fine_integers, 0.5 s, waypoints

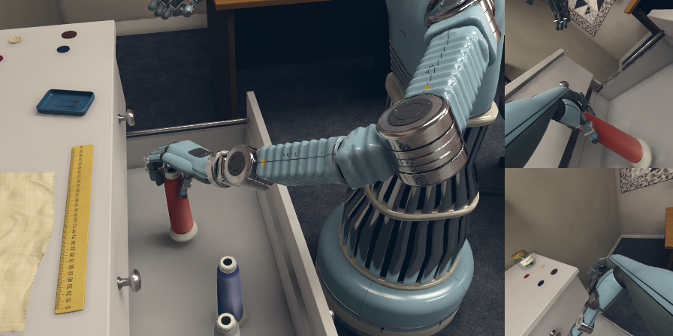R 606 -44 436, 58 59 -56, 53 -80 -30, 108, tips 16 23 126, 25 155 127, 7 155 127, -11 156 122, -28 156 103. L 621 194 174, 32 3 -95, -59 79 -17, 36, tips 16 -64 127, 25 -115 128, 6 -117 128, -11 -109 122, -28 -111 106. Camera 535 927 887, -7 -73 -68, -100 10 0
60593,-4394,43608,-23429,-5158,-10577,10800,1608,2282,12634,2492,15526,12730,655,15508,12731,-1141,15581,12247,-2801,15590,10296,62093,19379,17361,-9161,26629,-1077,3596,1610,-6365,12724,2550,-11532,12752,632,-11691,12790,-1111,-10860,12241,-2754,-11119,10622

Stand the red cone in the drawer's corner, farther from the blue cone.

60572,-4395,43588,-23427,-5148,-10585,10800,1608,2282,12634,2492,15526,12730,655,15508,12731,-1141,15580,12247,-2801,15590,10296,53455,13185,19361,-6184,27503,-1573,2144,1654,-7451,12564,2445,-10526,12608,620,-10862,12623,-1111,-10764,12238,-2753,-11024,10623
